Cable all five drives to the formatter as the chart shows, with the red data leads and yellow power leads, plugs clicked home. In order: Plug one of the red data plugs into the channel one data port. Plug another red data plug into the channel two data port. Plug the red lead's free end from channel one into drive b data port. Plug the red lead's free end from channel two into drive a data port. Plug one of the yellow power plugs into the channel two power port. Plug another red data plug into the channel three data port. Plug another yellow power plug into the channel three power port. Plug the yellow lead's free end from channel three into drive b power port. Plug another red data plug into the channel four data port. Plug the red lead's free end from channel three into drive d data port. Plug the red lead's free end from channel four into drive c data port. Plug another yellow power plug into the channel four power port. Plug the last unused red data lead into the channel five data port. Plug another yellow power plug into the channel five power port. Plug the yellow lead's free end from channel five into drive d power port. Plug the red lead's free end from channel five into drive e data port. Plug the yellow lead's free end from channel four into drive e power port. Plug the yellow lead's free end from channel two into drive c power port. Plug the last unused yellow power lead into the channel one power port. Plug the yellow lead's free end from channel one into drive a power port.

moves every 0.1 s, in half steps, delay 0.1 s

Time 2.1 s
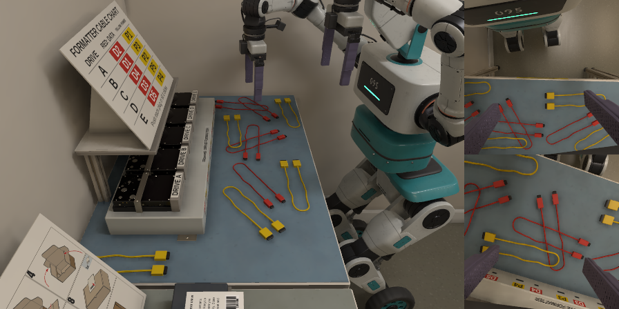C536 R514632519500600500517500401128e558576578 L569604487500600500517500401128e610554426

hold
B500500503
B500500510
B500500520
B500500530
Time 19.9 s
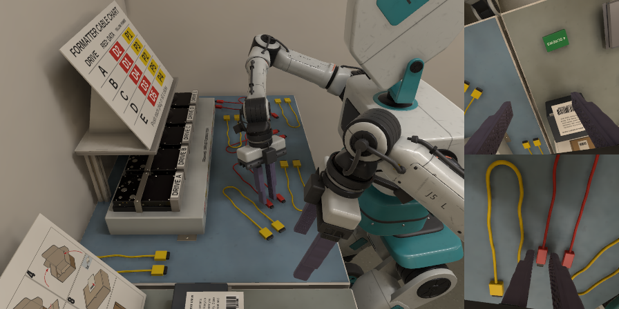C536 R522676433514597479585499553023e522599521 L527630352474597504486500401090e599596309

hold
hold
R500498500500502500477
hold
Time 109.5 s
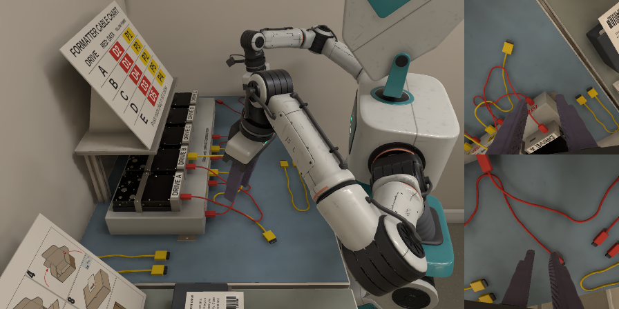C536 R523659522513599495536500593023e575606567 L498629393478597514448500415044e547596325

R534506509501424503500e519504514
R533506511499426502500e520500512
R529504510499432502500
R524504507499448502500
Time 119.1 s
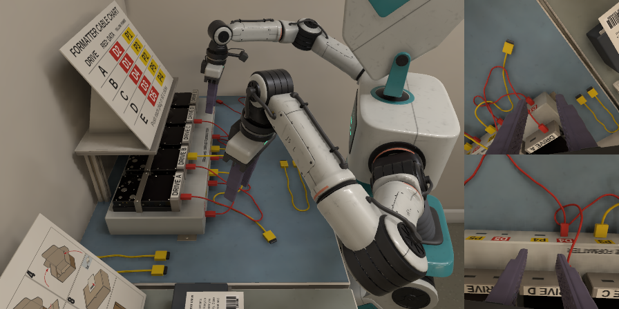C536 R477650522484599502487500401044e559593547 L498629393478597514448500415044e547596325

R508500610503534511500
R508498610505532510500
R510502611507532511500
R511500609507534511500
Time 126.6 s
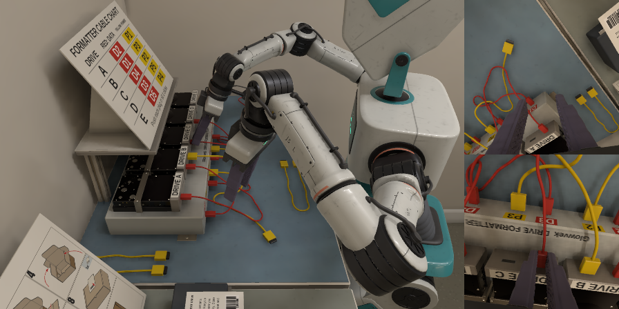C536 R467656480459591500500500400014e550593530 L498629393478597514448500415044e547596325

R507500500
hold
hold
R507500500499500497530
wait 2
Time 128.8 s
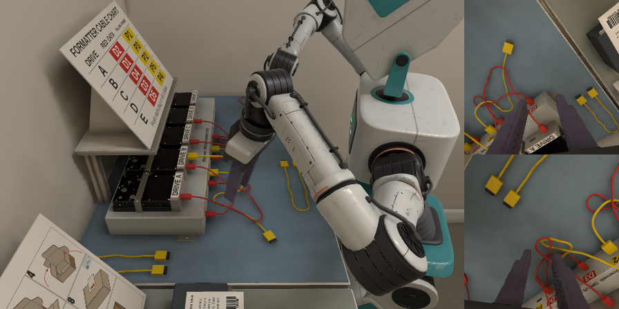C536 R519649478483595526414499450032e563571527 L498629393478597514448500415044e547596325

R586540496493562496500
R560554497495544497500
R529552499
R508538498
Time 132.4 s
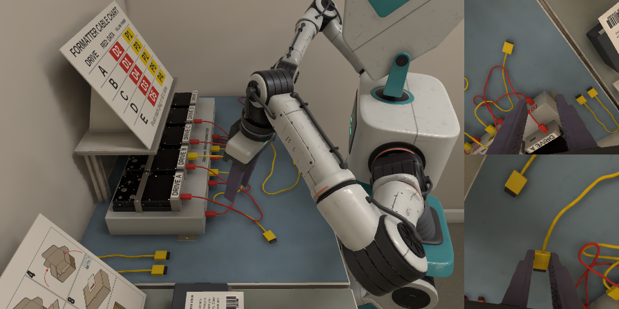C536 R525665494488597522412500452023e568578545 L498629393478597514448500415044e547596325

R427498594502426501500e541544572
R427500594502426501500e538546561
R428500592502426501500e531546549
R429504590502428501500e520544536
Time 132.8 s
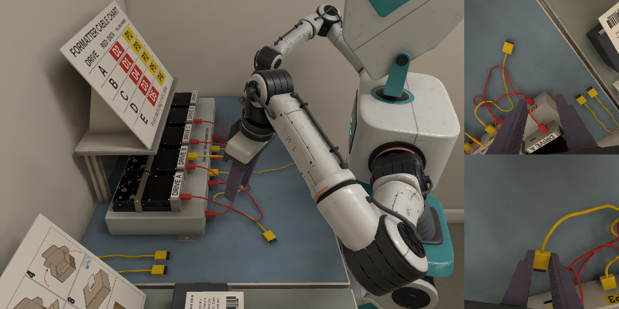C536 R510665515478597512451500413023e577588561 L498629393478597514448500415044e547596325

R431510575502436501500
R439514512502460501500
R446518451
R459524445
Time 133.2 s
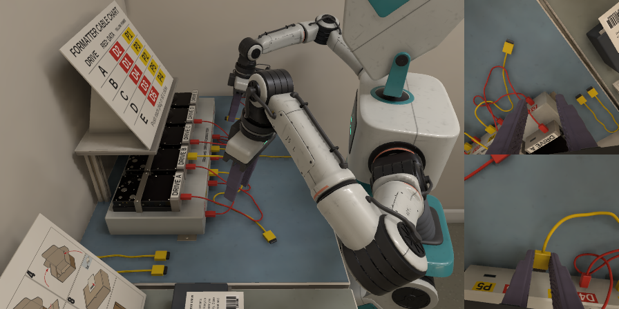C536 R493667531476597499499499400023e577597565 L498629393478597514448500415044e547596325

R471528471
R486520492
hold
R499500497499500502500
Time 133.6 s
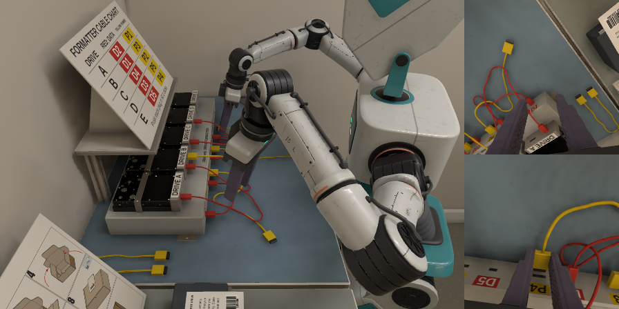C536 R487672524475597500500500400023e569598560 L498629393478597514448500415044e547596325

hold
hold
R496500500
R488502500
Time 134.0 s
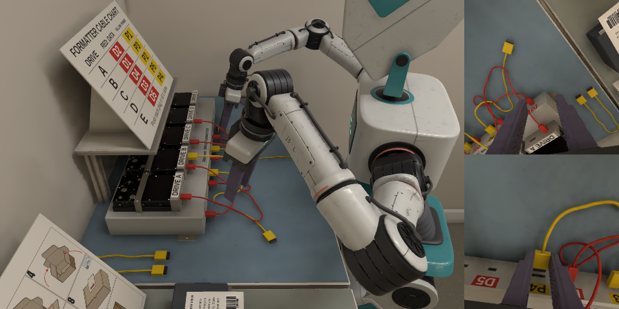C536 R487672523474597500500500400023e569598560 L498629393478597514448500415044e547596325

R484502500500498500500
R484500500e490496489
R484498500
R478502501
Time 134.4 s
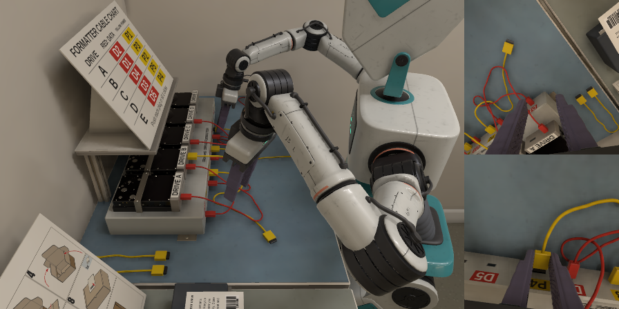C536 R484672523475597500501500400023e567599558 L498629393478597514448500415044e547596325

R477500500
R474502501
R474502501
R484502500
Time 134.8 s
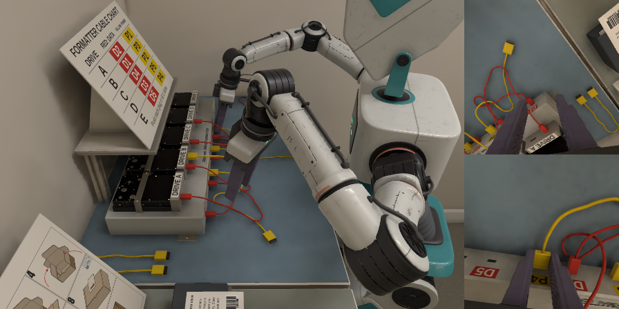C536 R482672523476597500501500400023e565599556 L499629393478597514448500415044e547596325

R490502501
R498502499
R504502500
R507500500
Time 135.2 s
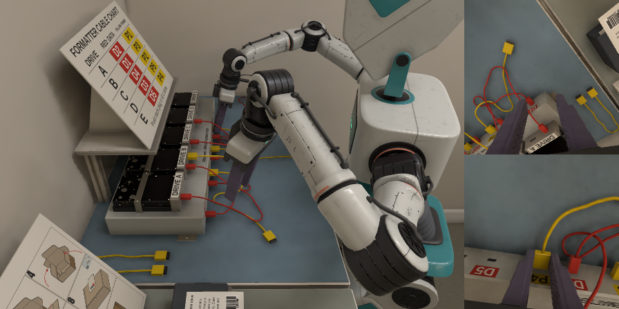C536 R482672523476597500501500400023e565599557 L499629393478597514448500415044e547596325

hold
hold
R507500500499500497521
hold
hold
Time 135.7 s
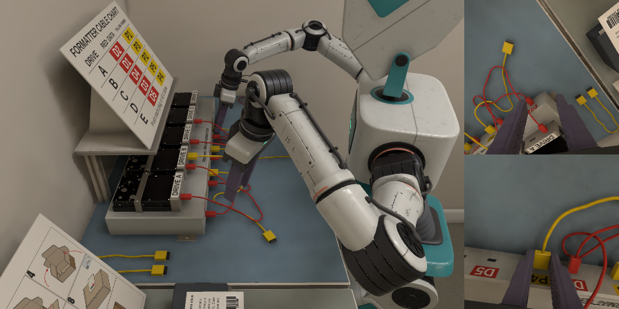C536 R482672523474596500501500400023e566599558 L498629393478597514448500415044e547596325

R504500500500500500500
R500496500
R503480499
R507458500
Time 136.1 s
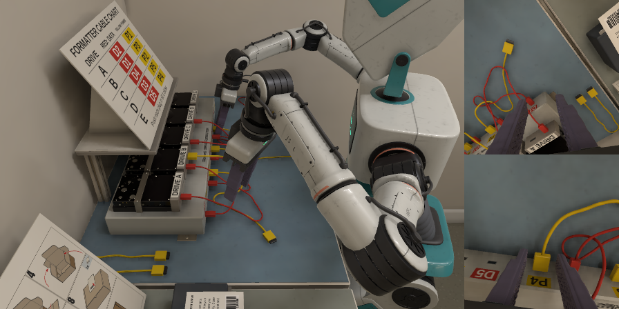C536 R483672523474597500501500400044e567599558 L498629393478597514448500415044e547596325

R512432500e513470498
R515412502500496500479e518460497
R529414510500478500500
R541432521501456498500
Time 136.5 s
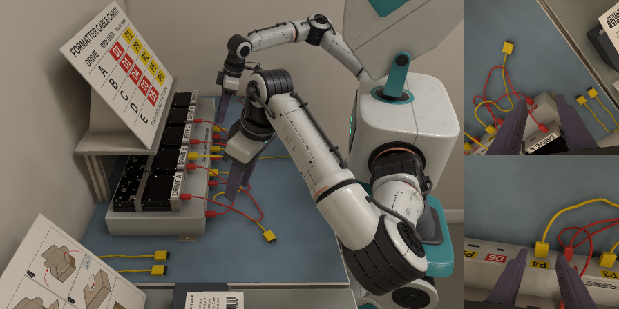C536 R485658524474596499502500400044e570593558 L498629393478597514448500415044e547596325

R548464529501438498500
R550488533501428498500
R551500536499424497500e541524537
R551500536498422499500e536522529
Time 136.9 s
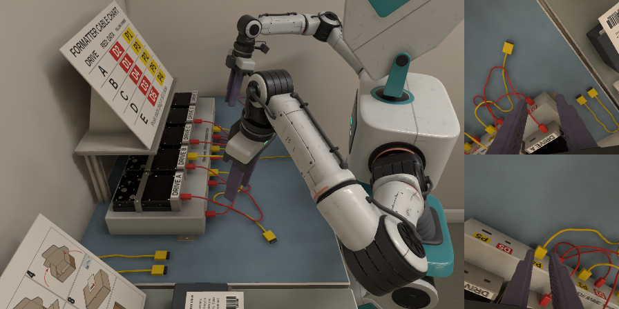C536 R495649529477597489543500410023e579594566 L498629393478597514448500415044e547596325

R552502534500422500500e532520524
R552502534500422500500
R551500536500422500500
R551502536503424499500
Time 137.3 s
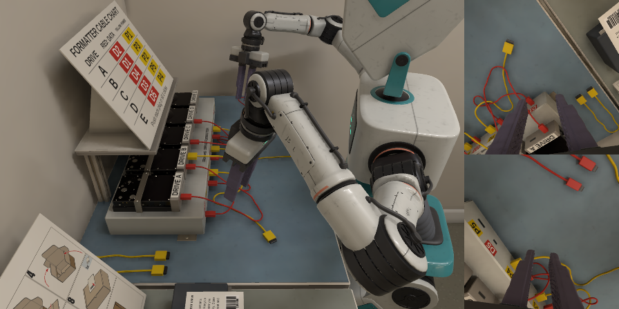C536 R507649537487596477586500449023e586599572 L498629393478597514448500415044e547596325

R552502534503424499500
R552500534500422500500e509506505
R552500534500422500500e507502504
R549504535500424500500e507506504
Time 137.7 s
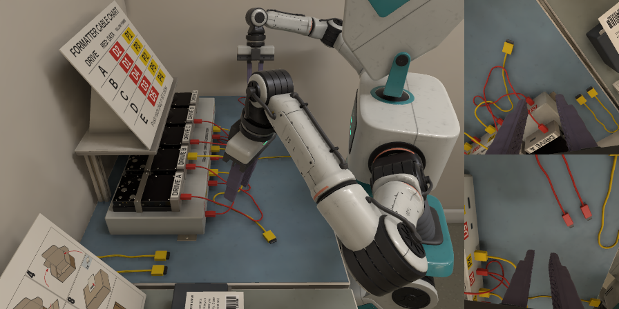C536 R518649544501597474600500505023e589602574 L498629393478597514448500415044e547596325

R544528531501432498500e506514506
R537550525501444498500
R522554514500468500500
R508546507500488500500
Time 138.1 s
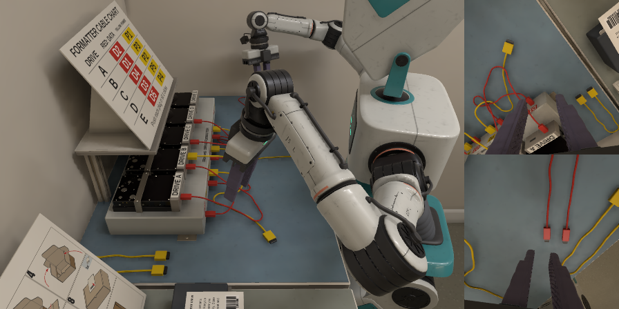C536 R528655551514597478585500553023e591605575 L498629393478597514448500415044e547596325

R502526501
R498510499
hold
R500500500
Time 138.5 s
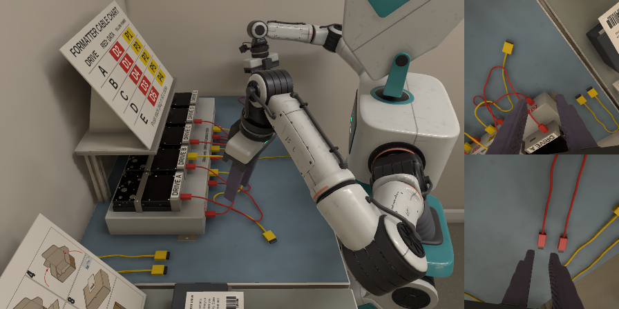C536 R529661551515597479582500557023e592608576 L498629393478597514448500415044e547596325

R500502500
R500516500500498500500
R501536498500496500500
R502556497500496500500
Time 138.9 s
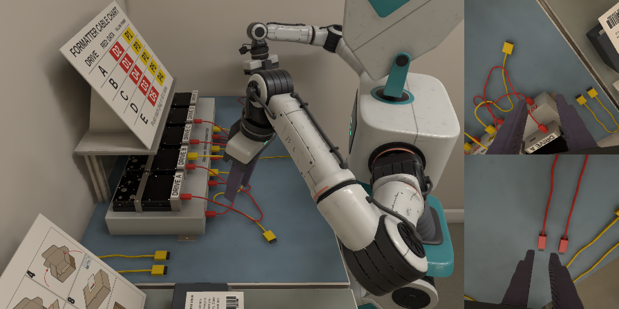C536 R529664551515597479581500558023e592608576 L498629393478597514448500415044e547596325

R502566497500494500500e502518504
R501558498e499512502
R498542499
R500522500
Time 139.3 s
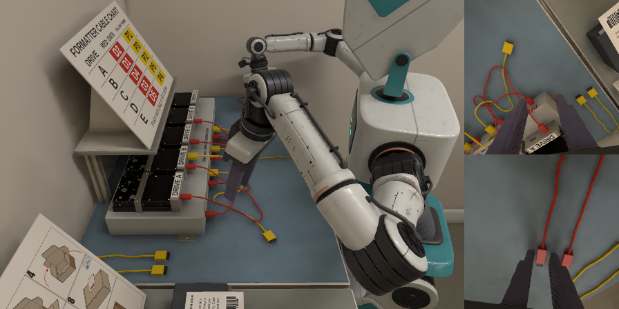C536 R529676551517596479580499561023e592612577 L498629393478597514448500415044e547596325

hold
hold
R498500499500500500477
hold
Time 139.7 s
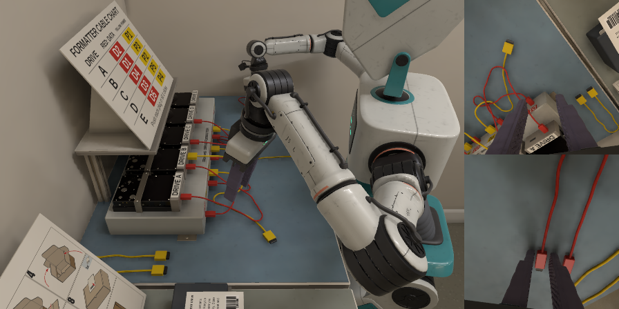C536 R529678551516596479580500560023e592613577 L498629393478597514448500415044e547596325

R500500500
hold
hold
hold
R500478500
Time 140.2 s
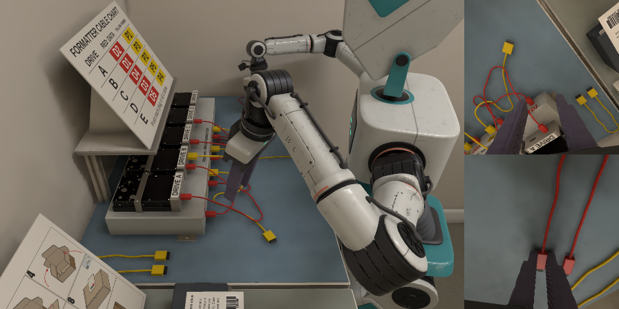C536 R529678551516596479580499560014e592613577 L498629393478597514448500415044e547596325

R497456501499504502500
R486442496500522500500
R475442494500544500500
R464462490500562500500
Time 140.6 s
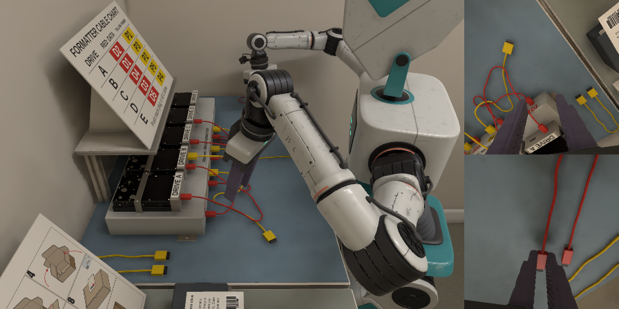C536 R528670551514597478584500555014e592611577 L498629393478597514448500415044e547596325

R460486489500574500500e501488498
R457498490500578500500e503490499
R455500489500578500500e504494500
R455500489500578500500e504496500
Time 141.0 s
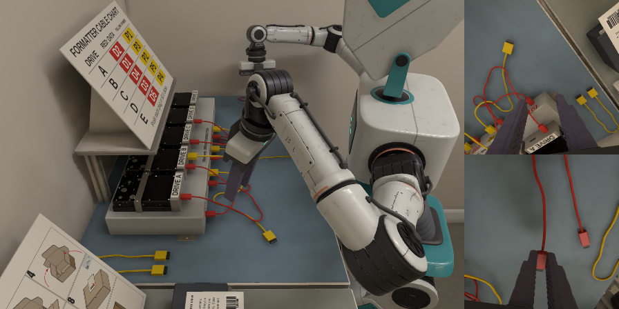C536 R519665548502597474600500505014e592608576 L498629393478597514448500415044e547596325

R457500490500578500500e503494499
R458500488500580500500e501492498
R456500487500580500500e493492496
R455498489500578500500e486488492
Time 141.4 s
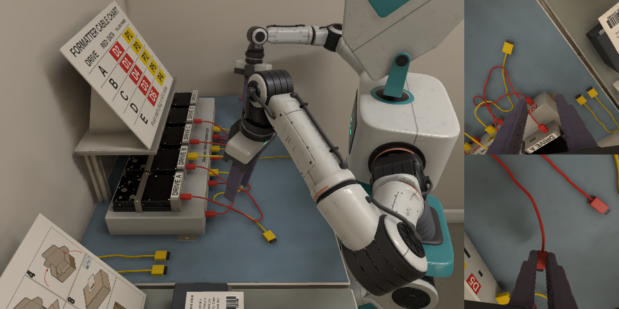C536 R510665546487597478586500448014e592607576 L498629393478597514448500415044e547596325

R457498490500578500500e481484489
R457500490500578500500e476482485
R455502489499578502500e469480481
R448514489500570500500
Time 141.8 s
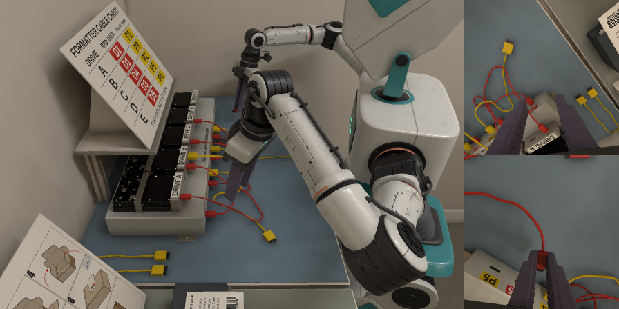C536 R500665544477597489542500409014e587604573 L498629393478597514448500415044e547596325

R444526492500560500500
R451534496500536500500
R466532498501514503500
R481518500
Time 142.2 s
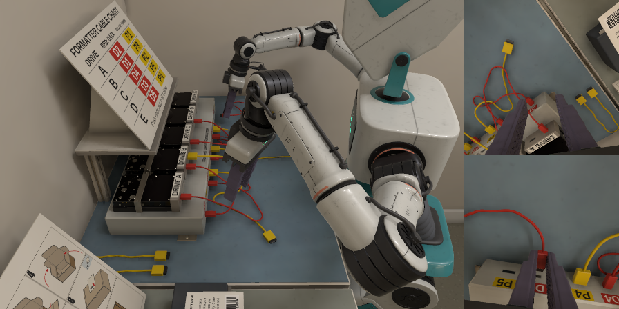C536 R489670542475597500501500400014e577602567 L498629393478597514448500415044e547596325

R495506501
hold
hold
R494500499
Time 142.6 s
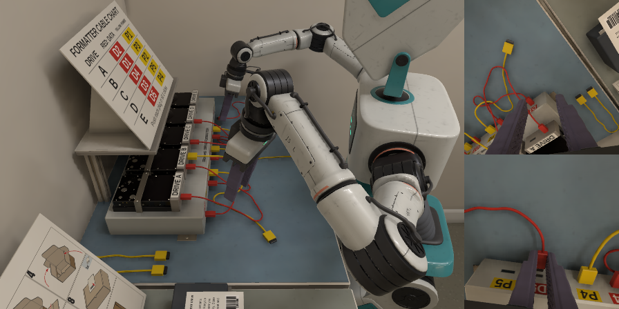C536 R486672542474596500500500400014e575604567 L498629393478597514448500415044e547596325

R488500497
R485500498500502500500
R486500501
R484500500
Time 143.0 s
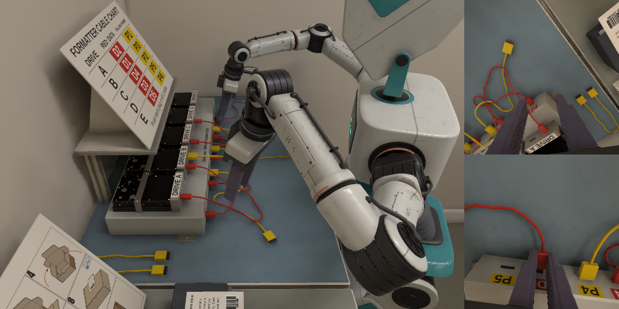C536 R484672542474597500499500400014e573604565 L498629393478597514448500415044e547596325

R481500500
R477500500
R474500501
hold
